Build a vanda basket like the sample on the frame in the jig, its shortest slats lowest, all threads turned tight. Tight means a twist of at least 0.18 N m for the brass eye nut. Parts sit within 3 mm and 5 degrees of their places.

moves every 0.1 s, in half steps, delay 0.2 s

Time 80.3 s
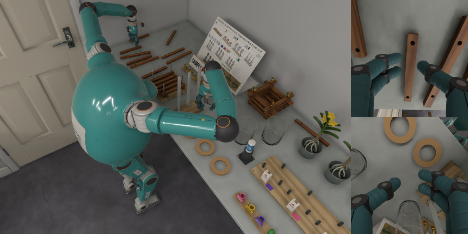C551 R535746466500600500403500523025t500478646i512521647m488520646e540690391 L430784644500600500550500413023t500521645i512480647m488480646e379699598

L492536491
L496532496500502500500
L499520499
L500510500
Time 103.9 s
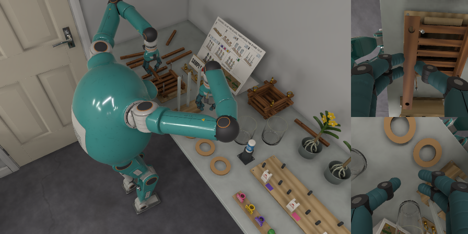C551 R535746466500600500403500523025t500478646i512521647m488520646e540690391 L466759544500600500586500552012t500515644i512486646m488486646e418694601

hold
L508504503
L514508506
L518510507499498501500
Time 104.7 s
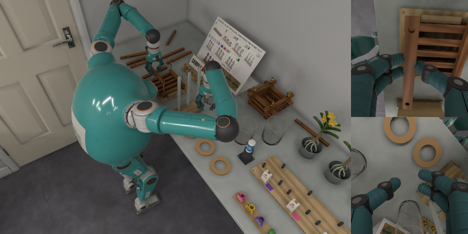C551 R535746466500600500403500523025t500478646i512521647m488520646e540690391 L470762545499600500585501553012t500515644i512486646m488486646e421696601

L501504501
L500506500
L500510500
L500514500
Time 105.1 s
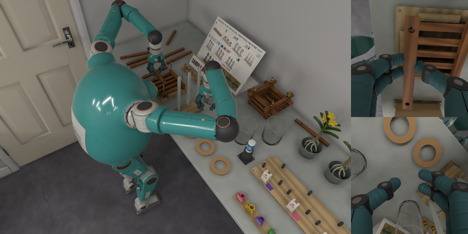C551 R535746466500600500403500523025t500478646i512521647m488520646e540690391 L471763546499600500585501553012t500515644i512486646m488486646e422697601

L500514500t500478489m500521490
L500514500
L500512500
hold
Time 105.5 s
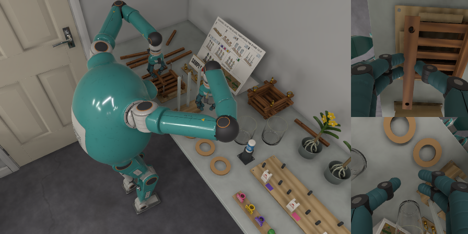C551 R535746466500600500403500523025t500478646i512521647m488520646e540690391 L471766545499600499585501553012t500515644i512486646m488486646e422699601

hold
hold
hold
L500506500
L500502500
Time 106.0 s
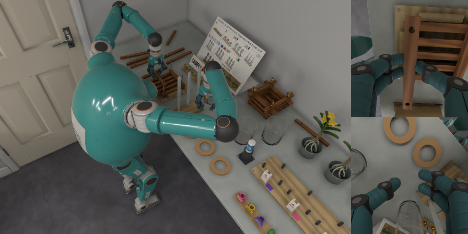C551 R535746466500600500403500523025t500478646i512521647m488520646e540690391 L471766545499600499585501553012t500515644i512486645m488486645e422699601

L503502500
L503504500
L501504501
L500504503
hold
L497504500
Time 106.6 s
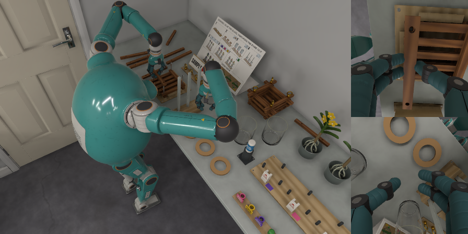C551 R535746466500600500403500523025t500478646i512521647m488520646e540690391 L471766545499600499585501553012t500515644i512486645m488486645e422699601

L499504499
L500506497
L504502499
L504500501
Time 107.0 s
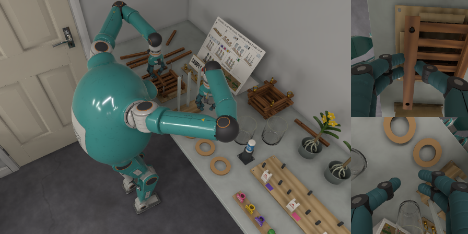C551 R535746466500600500403500523025t500478646i512521647m488520646e540690391 L471767545499600499585501553012t500515644i512486645m488486645e423699601

L501500501
L499502501
hold
hold
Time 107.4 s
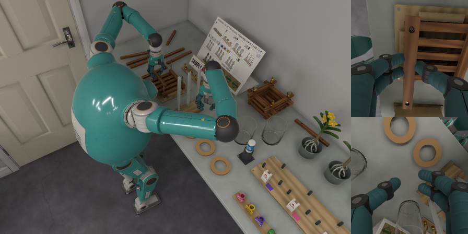C551 R535746466500600500403500523025t500478646i512521647m488520646e540690391 L471767545499600499585501553012t500515644i512486645m488486645e423700601

hold
L500512500
L500526500
L500544500
